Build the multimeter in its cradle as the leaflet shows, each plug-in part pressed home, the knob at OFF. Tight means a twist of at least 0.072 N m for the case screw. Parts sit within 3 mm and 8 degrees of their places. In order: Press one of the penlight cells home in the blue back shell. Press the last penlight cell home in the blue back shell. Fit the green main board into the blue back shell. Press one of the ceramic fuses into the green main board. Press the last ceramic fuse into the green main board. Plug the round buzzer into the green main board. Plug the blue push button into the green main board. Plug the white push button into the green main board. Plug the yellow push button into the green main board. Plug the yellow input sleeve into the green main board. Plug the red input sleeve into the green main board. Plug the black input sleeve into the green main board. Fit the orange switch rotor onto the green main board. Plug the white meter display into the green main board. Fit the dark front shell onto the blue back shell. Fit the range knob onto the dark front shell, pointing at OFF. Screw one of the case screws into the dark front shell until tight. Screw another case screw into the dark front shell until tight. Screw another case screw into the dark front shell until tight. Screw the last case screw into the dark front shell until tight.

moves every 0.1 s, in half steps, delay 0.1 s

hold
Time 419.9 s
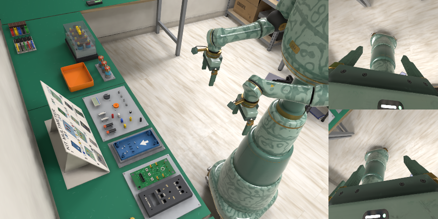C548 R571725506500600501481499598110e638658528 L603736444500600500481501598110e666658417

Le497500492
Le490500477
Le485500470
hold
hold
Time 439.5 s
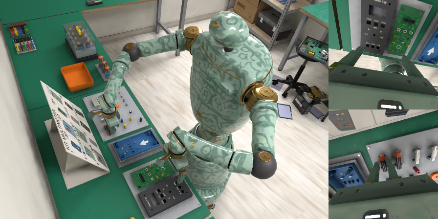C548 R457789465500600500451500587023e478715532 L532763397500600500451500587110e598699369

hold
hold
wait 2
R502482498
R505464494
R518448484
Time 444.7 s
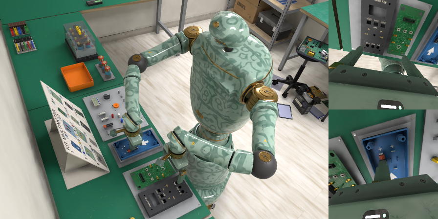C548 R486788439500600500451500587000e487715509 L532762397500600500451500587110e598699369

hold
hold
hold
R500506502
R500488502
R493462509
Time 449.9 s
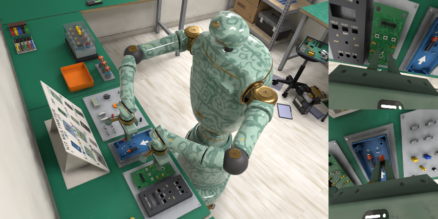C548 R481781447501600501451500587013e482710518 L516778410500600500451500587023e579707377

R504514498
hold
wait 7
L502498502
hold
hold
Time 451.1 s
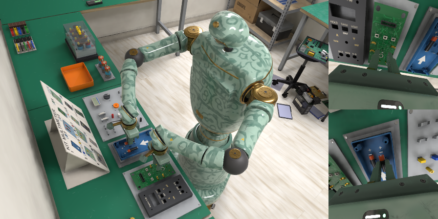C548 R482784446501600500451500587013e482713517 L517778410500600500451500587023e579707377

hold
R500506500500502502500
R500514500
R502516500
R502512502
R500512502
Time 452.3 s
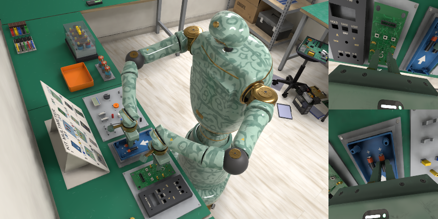C548 R482789446500600500452500588013e483715516 L517778410500600500451500587023e579707377

R500498500500500500506 L506520499
R500490500 L504526500
R500482502 L502528500
R500486502 L502524500
L502518500
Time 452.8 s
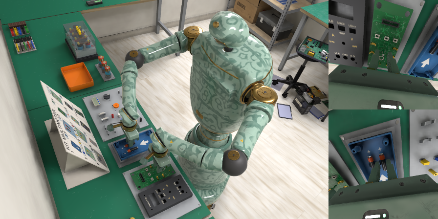C548 R482787446500600500452500588019e483714516 L517783410501600499451501587023e579710377

L502512500
hold
hold
R502500500500500500481
hold
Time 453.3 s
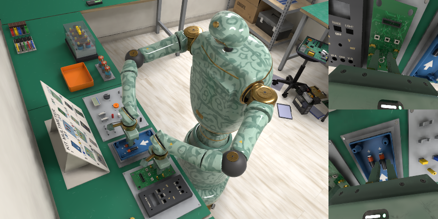C548 R482786446500600500452500588019e483714517 L518786410501600499451501587023e579712378

hold
hold
L500498502500500500477
R500504500
R500508500
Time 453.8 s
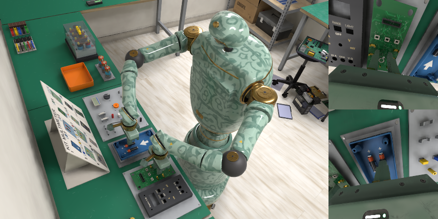C548 R482787446500600500452500588000e483714516 L517786410501600499451501587011e579712378

R502510502
R502512502
R502516502
R502522502
hold
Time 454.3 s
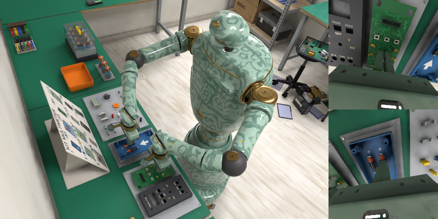C548 R482788446500600500452500588000e483715516 L518786410500600499451501587004e579712378

hold
L498500498
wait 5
L496500498
hold
hold
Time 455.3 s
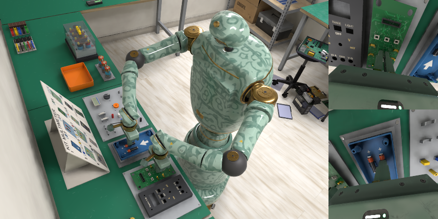C548 R482788446500600500452500588000e483715516 L518786410500600499451501587004e579712378

hold
R502508502
R500492502 L498498500
R495468508 L498484502
R486444519 L497466510
R465452541 L487452531
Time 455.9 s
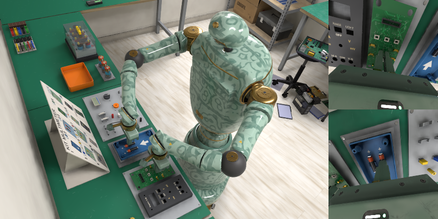C548 R481785447500600500452500588000e482713517 L517785410501600499451501587004e579711378

R445472560500500500520e476476558 L472450551
R434488571 L458464574
R434496575 L450480589
R434500573 L447490595
R434500573 L447496595
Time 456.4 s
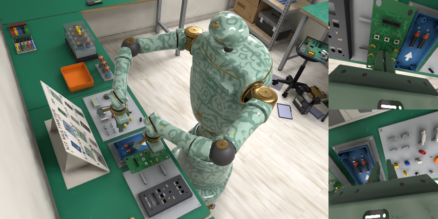C548 R467778462500600500452500588020e476708533 L508775425501600499451501587004e566705385

R434502571 L452500587
R436506570 L460504574
R445514560 L472510551
R459522546 L485514529
R475526527 L495510511
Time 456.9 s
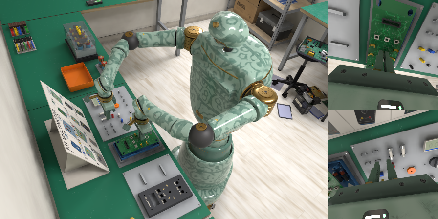C548 R450780481500600500452500588020e475710547 L496775446501600499451501587004e551706402

R489524513
R498514504 L500500500
hold
hold
hold
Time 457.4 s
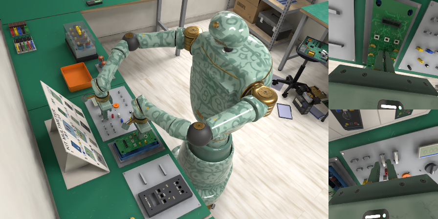C548 R446784485500600500452500588020e475712549 L495777448500600499451501587004e550707404

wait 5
L504498500
hold
hold
hold
L502502502
L502506502
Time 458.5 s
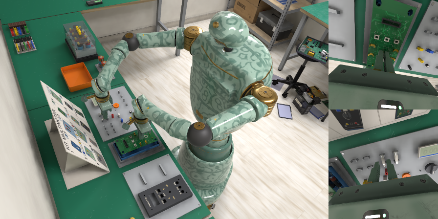C548 R446784485500600500452500588020e475712549 L496777448500600499451501587004e550707403

L502510502
L502510502500498500500
L502510500
L502510500
L500510500
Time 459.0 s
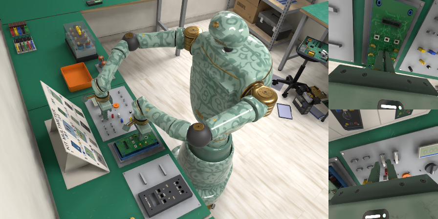C548 R446784485500600500452500588020e475712549 L496780448501600499450501587004e550708404

L500510500
L502510500
L502510500
L502510500
L500510502
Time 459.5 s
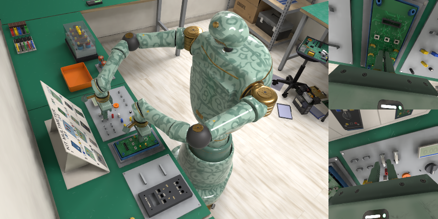C548 R447784485500600500452500588020e475712549 L496783448501600499450501587004e550710404

L500510502
hold
hold
R502510500502498500500 L502502500500500500511
R500520500
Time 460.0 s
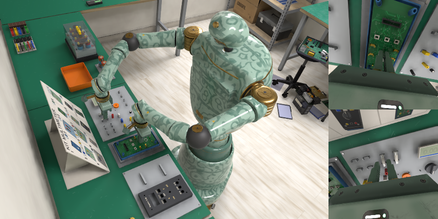C548 R446785485500600500452500588020e475712549 L496784448500600499450501587007e550712404

R500522500
R502518500 L500498500
hold
hold
R500498500
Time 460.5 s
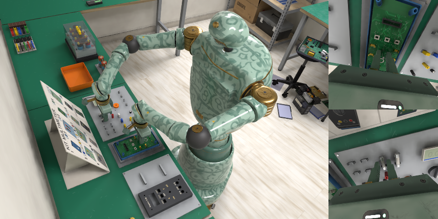C548 R447789485500600501451499587020e476715548 L496785448501600499450501587016e550712404

R500500500500500500480
hold
hold
hold
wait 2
R502482500 L502484500
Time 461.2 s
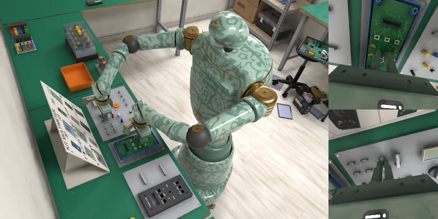C548 R446789485500600501451499587008e476715548 L496785448501600499450501587016e550712404

R504466496 L502468500
R515446490 L503452494
R528436479 L510446485
R548446463 L523460456
R568464445 L536480427500500500540
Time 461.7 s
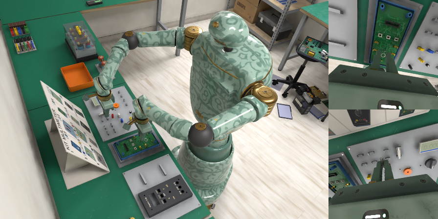C548 R451778482499600501451499587008e475710548 L497774445500600499450501587016e551706402

R580482434 L542496412500500500540
R582494434 L544502410500500500540
R583500437 L546502410500502498540
R584500435 L544502410500502498540
R584498433 L544504410
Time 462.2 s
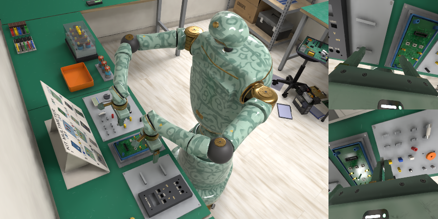C548 R472775464499600501451499587008e476706536 L509774422500600500451500587109e566704385

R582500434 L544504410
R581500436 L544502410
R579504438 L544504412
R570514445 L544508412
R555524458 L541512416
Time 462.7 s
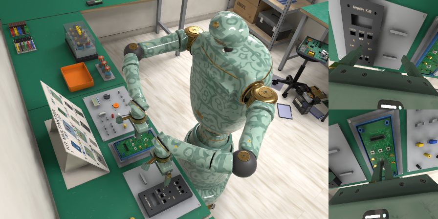C548 R494775446500600501451499587008e481706517 L520775397501600500451500587110e585705374

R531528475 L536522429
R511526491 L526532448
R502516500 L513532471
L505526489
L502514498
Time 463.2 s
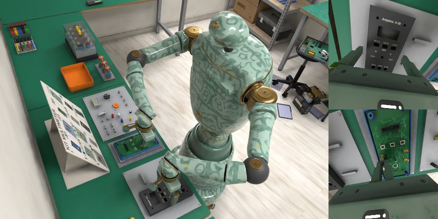C548 R499781442500600501451499587008e485710510 L527782383501600500451500587110e596709370

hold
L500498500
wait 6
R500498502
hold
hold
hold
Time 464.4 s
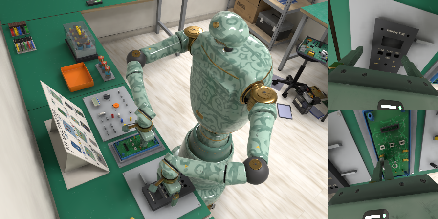C548 R499781442500600501451499587008e485710510 L528783383501600500451501587110e596710370

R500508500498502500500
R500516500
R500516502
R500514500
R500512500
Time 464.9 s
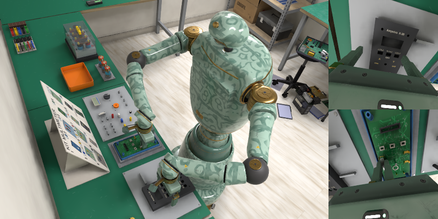C548 R499784442500600500452500588008e485712510 L527784383501600500451501587110e596710370

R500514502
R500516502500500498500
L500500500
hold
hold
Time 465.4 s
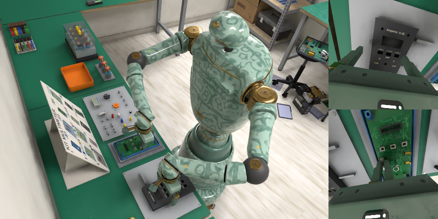C548 R499785442501600500452500588008e485713511 L528783383501600500451501587110e596710370

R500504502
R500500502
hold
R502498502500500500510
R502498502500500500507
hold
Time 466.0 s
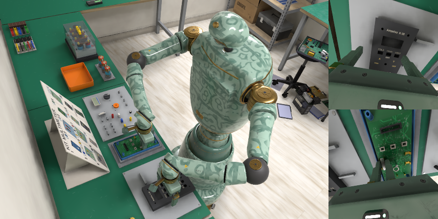C548 R499785442500600500452500588018e485713511 L528783383501600500451501587110e596710370

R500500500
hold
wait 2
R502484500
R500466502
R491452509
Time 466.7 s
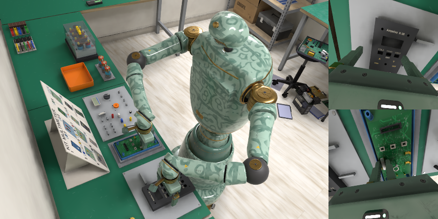C548 R499784442500600500452500588015e485712511 L528784383501600500451501587110e596710370

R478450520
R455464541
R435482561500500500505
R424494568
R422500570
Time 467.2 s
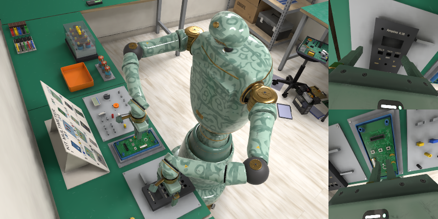C548 R490775450500600499452501588020e480706521 L528784382501600500451501587110e596710370

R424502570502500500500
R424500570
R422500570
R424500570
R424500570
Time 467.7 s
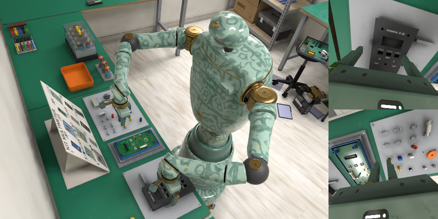C548 R469775469500600500452500588020e475706540 L528783383501600500451501587110e596710370

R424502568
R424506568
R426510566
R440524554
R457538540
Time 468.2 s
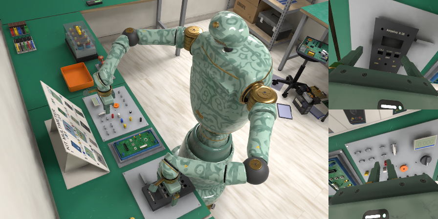C548 R448776488501600500452500588020e475708554 L528783383501600500451501587110e596710370

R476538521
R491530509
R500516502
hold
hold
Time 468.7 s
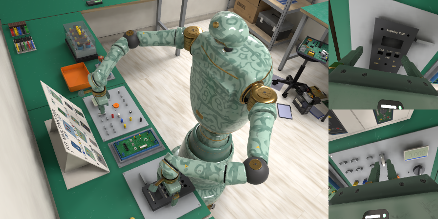C548 R442785494500600500452500588020e476713555 L528783383501600500451501587110e596710370

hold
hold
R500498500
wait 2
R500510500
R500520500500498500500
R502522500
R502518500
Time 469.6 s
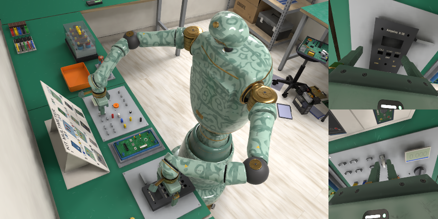C548 R441787494500600500451500587020e476714554 L528783383501600500451501587110e596710370

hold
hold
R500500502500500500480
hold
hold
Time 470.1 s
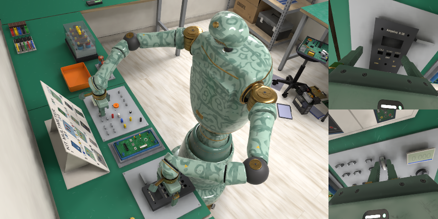C548 R442789494500600500451500587016e476715554 L528783383501600500451501587110e596710370

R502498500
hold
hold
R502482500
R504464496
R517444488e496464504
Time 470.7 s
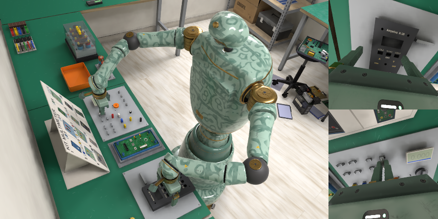C548 R442787494500600500451500587008e476715554 L528784383501600500451501587110e596710370

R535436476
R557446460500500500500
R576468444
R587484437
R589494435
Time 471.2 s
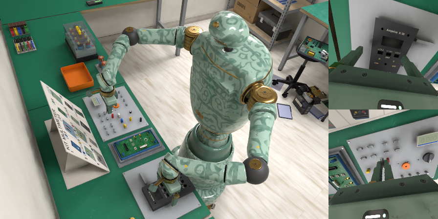C548 R456775483500600500451500587008e475707552 L528783383501600500451501587110e596710370

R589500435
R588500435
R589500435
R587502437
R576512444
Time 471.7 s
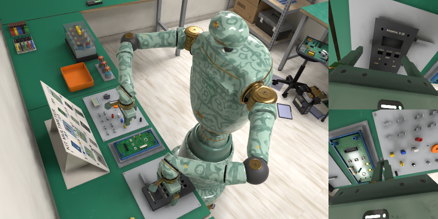C548 R480775465500600500451500587008e476705537 L528783383501600500451501587110e596710370

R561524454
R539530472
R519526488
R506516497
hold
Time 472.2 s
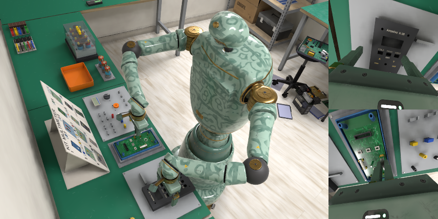C548 R491781456500600500451500587008e478708525 L528783383501600500451501587110e596710370

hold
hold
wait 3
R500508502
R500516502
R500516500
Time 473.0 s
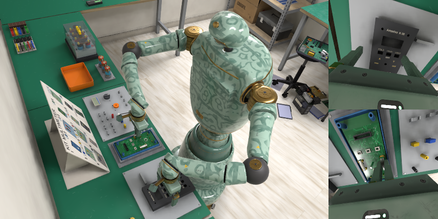C548 R491782456500600500451500587008e479709525 L528783383501600500451501587110e596710370

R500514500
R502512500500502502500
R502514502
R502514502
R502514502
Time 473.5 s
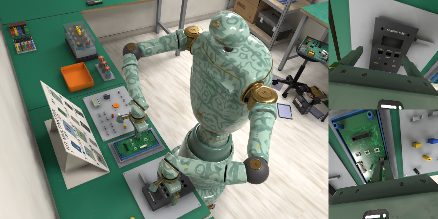C548 R491785456499600500452500588008e479711525 L528783383501600500451501587110e596710370

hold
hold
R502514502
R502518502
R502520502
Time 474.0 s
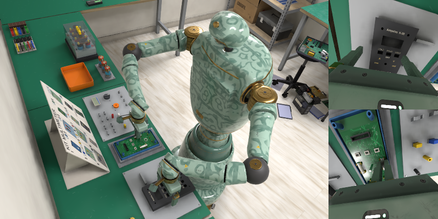C548 R491785456499600500452500588008e479711525 L528783383501600500451501587110e596710370

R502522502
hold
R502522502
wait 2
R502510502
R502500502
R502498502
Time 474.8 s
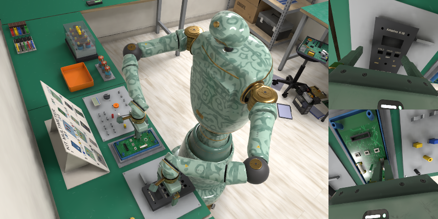C548 R491785456499600500452500588008e479712525 L528784383501600500451501587110e596710370

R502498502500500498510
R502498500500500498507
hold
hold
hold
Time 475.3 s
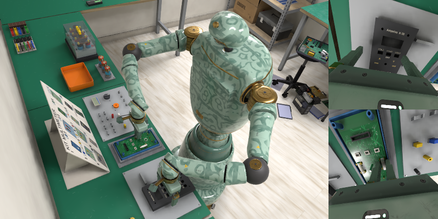C548 R491785456500600500452500588015e479712525 L528783383501600500451501587110e596710370

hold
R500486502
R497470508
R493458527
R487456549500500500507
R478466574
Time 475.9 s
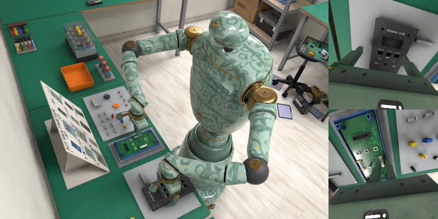C548 R490780459500600500452500588015e478708528 L528783382501600500451501587110e596710370

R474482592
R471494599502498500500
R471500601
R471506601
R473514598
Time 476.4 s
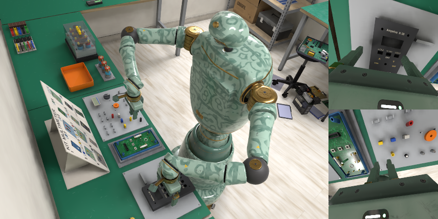C548 R483775482500600500451500587022e475704552 L528783383501600500451501587110e596710370

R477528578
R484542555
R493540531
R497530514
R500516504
